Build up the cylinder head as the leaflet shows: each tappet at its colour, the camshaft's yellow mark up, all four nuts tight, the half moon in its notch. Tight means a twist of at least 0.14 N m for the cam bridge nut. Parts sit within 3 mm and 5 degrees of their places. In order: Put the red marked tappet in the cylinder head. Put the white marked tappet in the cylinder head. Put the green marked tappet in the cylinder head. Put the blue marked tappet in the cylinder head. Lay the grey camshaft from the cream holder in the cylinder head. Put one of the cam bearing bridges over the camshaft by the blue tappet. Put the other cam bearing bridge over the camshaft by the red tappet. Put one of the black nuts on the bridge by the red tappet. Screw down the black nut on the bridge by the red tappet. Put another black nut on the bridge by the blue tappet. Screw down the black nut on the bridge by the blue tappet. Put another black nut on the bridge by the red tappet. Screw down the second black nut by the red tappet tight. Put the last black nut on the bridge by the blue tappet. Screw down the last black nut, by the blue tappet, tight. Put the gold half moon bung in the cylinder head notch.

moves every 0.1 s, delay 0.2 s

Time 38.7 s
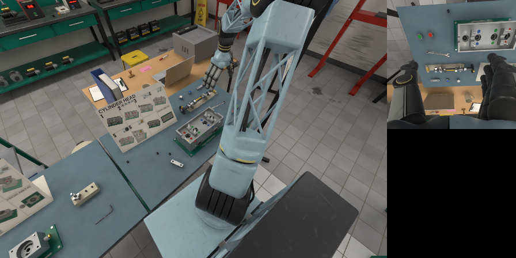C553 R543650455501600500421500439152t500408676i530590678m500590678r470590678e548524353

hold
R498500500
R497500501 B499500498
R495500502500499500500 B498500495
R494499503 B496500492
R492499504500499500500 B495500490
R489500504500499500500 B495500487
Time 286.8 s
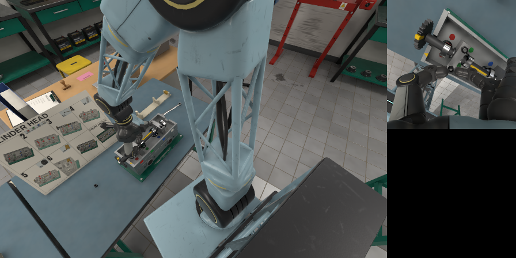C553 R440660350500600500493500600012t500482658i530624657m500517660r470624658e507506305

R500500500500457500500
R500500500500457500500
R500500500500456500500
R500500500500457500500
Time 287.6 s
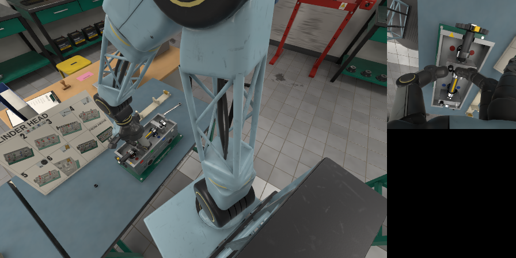C553 R440660350500600500408500540012t500482658i530625657m500517660r470624657e508506307

R501499500500501500500t500502500m500498500
R501499500500502500500t500505500m500495500
R501500499500502500500m500495500
R500500499500505500500t500504500m500494500
R500500500500519500500t500500499m500499499
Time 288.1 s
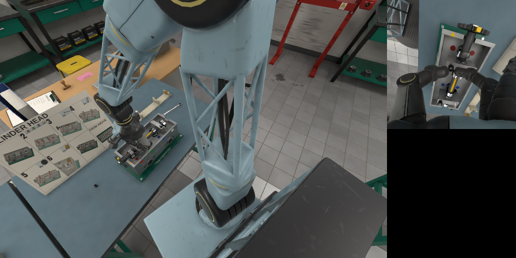C553 R441659350500600500408500540007t500484658i530625657m500514660r470624657e508506306

R500500500500534500500t500502498i500499501m500495497r500499501
R500501500500542500500t500504497i500495504m500492495r500494505
R500500500500543500500t500506496i500491508m500490494r500493506
R500500500500542500500r500492506
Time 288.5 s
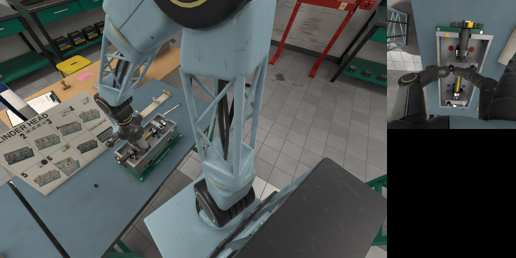C553 R441659349500600500422500562006t500484658i530625657m500513661r470624657e508506306

R500500500500542500500i500492506m500489494r500492506
R500500500500543500500i500492506r500492506
R500500500500543500500i500492506r500492505
R500500500500543500500i500492505r500492505
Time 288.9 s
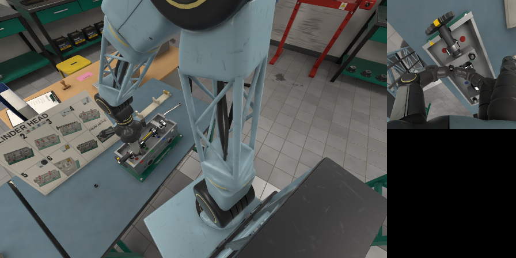C553 R441660349500600500480500598005t500484658i530614666m500513661r470614666e507506305

R500500500500543500500i500497502r500492505
R499500500500542500500i500499500r500492505
R499500500500542500500i500498501r500491504
R499500500500543500500
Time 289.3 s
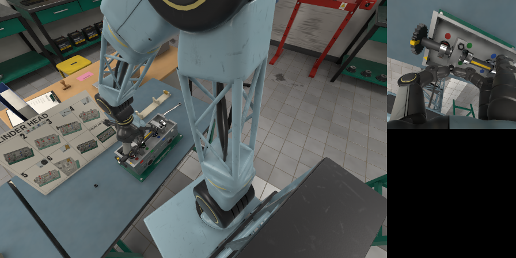C553 R441660349500600500535500594005t500484658i530606671m500513661r470605671e507506304

R499500500500543500500i500495503r500495502
R499500500500543499500
R499500500499543499500
R499500500499542500500
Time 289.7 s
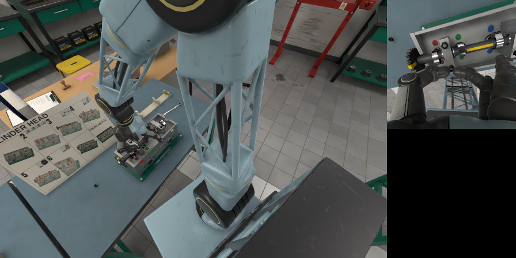C553 R441660349500600500587500550005t500484658i530603673m500513661r470596676e507506304

R499500500500542500500
R499500500500543500500
R499500501500540500500
R499500501500525500500
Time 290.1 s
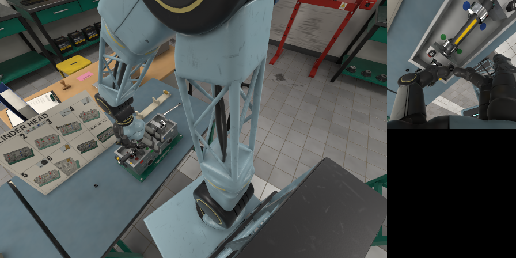C553 R441660349500600500600500497005t500484658i530601674m500513661r470595676e506506303

R499500501500509500500
hold
hold
R500500500500500500500
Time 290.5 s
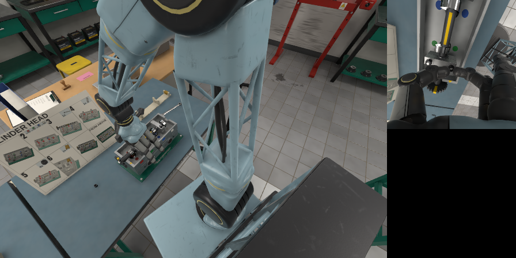C553 R441660349500600500592500460006t500484658i530601674m500513661r470595676e506506303

hold
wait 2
R499500500500500500500t500504498m500493497
R499500501500498500500t500501500m500499500
R499500501500483500500t500499500m500501500
